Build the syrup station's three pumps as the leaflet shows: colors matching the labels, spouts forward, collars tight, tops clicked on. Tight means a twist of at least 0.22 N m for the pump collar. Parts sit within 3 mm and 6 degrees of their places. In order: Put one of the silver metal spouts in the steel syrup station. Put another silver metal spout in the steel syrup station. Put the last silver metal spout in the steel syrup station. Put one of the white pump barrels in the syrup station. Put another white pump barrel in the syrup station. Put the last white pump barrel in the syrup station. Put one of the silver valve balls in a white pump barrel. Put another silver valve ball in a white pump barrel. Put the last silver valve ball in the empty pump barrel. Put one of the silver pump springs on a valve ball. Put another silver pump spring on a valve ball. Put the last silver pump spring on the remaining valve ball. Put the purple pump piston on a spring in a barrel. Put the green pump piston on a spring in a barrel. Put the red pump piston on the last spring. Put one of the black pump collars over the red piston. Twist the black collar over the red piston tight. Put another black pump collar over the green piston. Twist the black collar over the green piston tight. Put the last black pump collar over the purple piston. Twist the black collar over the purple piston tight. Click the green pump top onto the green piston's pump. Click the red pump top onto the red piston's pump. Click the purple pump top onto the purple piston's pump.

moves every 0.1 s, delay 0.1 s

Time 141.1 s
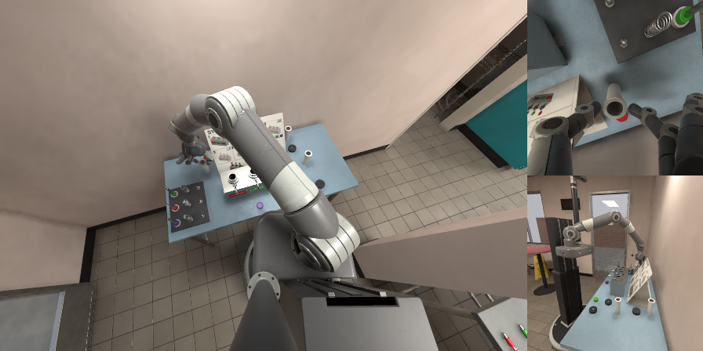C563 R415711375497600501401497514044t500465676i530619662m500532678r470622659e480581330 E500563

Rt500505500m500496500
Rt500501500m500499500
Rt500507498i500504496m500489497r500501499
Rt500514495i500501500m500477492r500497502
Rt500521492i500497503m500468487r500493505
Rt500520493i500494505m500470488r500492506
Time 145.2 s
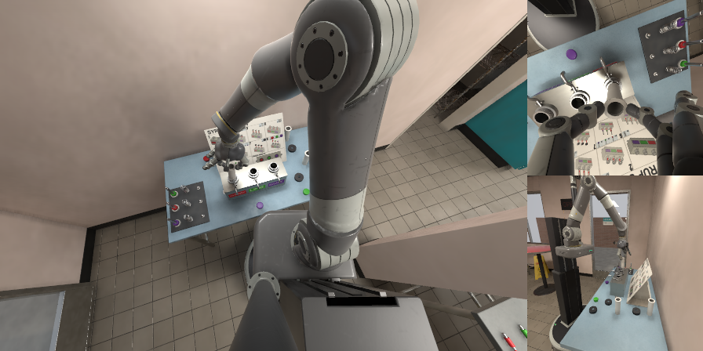C563 R464672346487599502402487512034t500471675i530607671m500528677r470607671e522531300 E500563

R494500501500500494500
R495502501500500496500
R498504500500500498500
R500505500
R500505499
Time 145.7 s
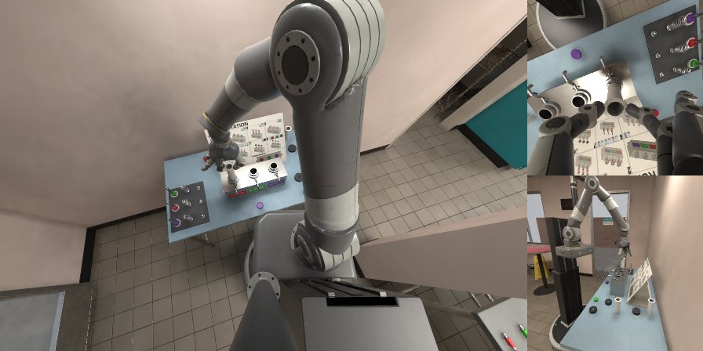C563 R462673346496600502401496512034t500471675i530607671m500528677r470607671e517533302 E500563

hold
hold
hold
hold
R500506501
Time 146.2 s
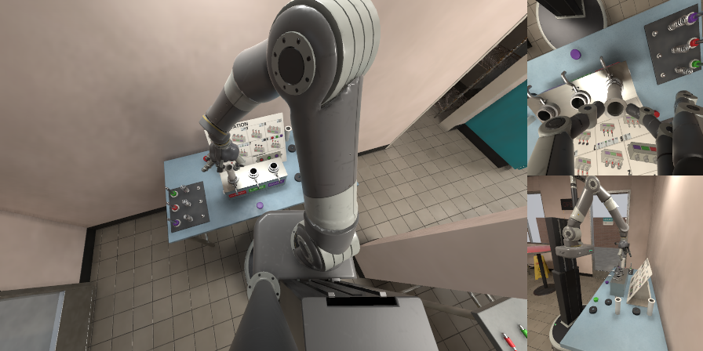C563 R461675346496600502401496512034t500471675i530607671m500528677r470607671e517533303 E500563

R500514500
R500522500
R500527500
R500529500
R500528500
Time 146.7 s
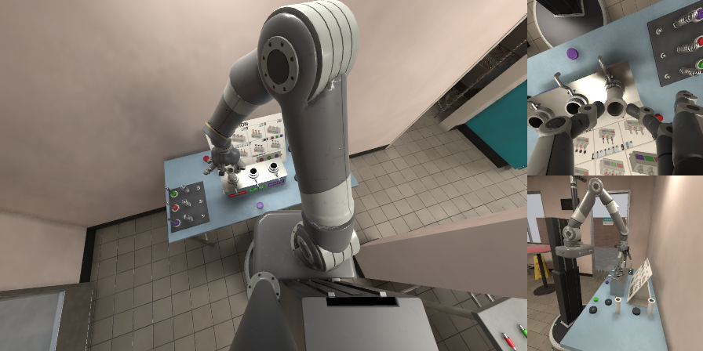C563 R461684346496600501401496512034t500471675i530607671m500528677r470607671e513537308 E500563

R501524500500500500500
R501520499
R500514499
R500509500
hold
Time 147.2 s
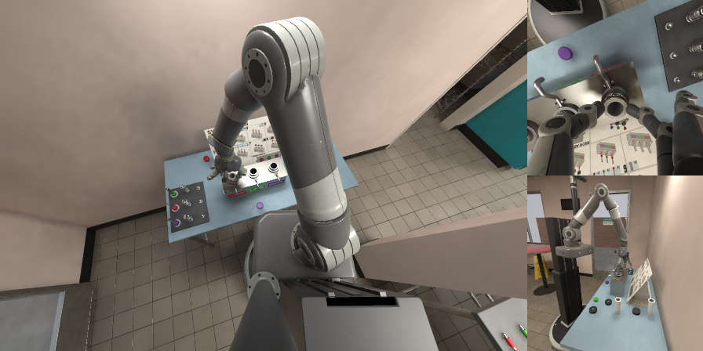C563 R461697346496600501401496512034t500471675i530607671m500528677r470607671e507544315 E500563

hold
R501502500t500515496i500501499m500476492r500501500
Rt500505499i500501500m500491498
Rt500499500m500501500
Rt500498500i500501499m500502500r500500501
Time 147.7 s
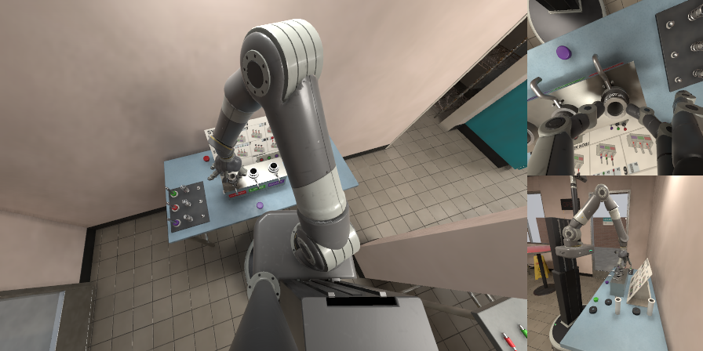C563 R461697346496600501401496512035t500470675i530606672m500529677r470607671e507544315 E500563

Rt500497500m500503500r500498502
Rt500496500i500498501m500503500r500498501
Rt500492500i500509494m500506500r500508494
Ri500514490m500507500r500514489
Rm500504500r500516488
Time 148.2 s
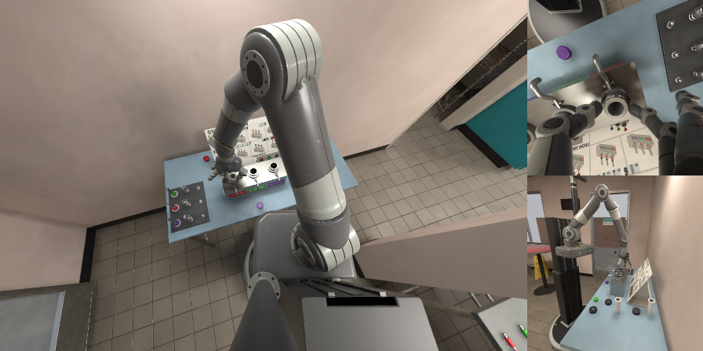C563 R462698346496600501401496512045t500466675i530607671m500534678r470606671e507544316 E500563

R500499500i500508494r500511491
R500494500i500506495r500507494
R501488500i500505495
R505482502
R512481505500501500500t500499500i500504497r500501499
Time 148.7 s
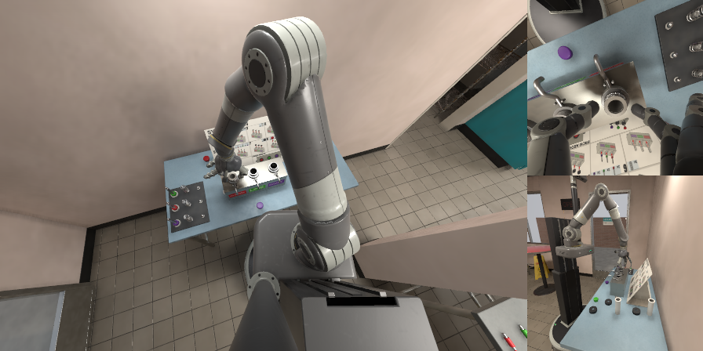C563 R462695346496600501401496512054t500461675i530621660m500538678r470623658e508543314 E500563

R526485511500502500500i500503497
R540491516499503500500i500505496m500501500
R549496521499505500500i500502498
R554500524500506500500
R555502524500506499500e524499505
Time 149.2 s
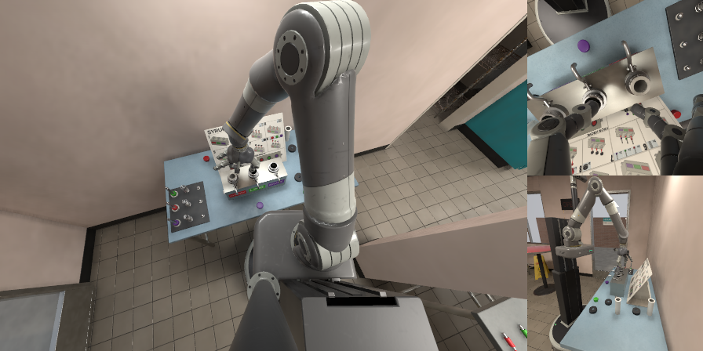C563 R478688353496600501401496517055t500460675i530624657m500538678r470624657e520538312 E500563

R556503523500506499500e523501506
R556505523500506499500e524503508
R556506523500507499500e524505510
R555506524500507500500e525506510
R554505524500507500500
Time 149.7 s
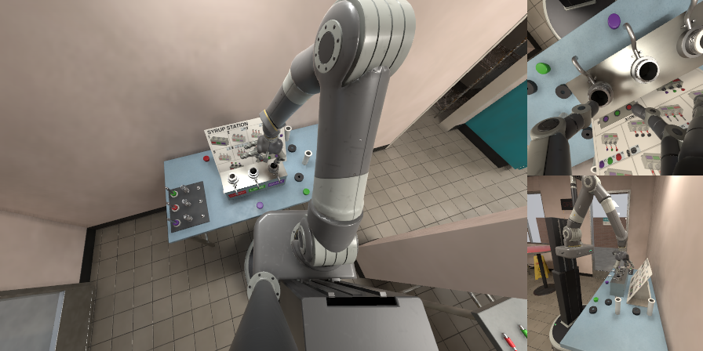C563 R509690366497600501404496529055t500460675i530625657m500539678r470624657e535538316 E500563

R555506523500507499500
R555508523500507499500
R555509523500507499500
R554509523500506499500
R551511521500505500500
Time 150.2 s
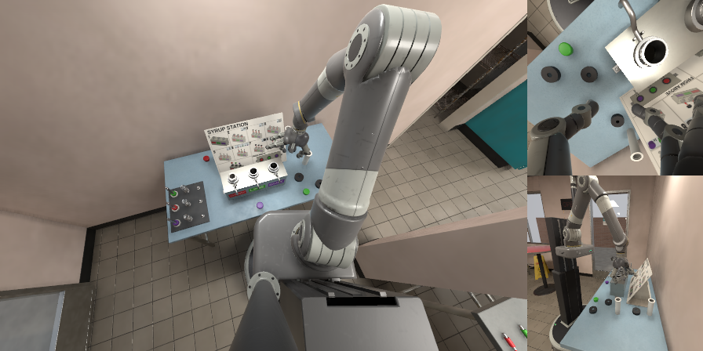C563 R540694379497600501409497541055t500460675i530625657m500539678r470624657e550544323 E500563

R546513520500504500500
R537513516500503499500
R527513512501502499500
R515511506
R507508503501501500500
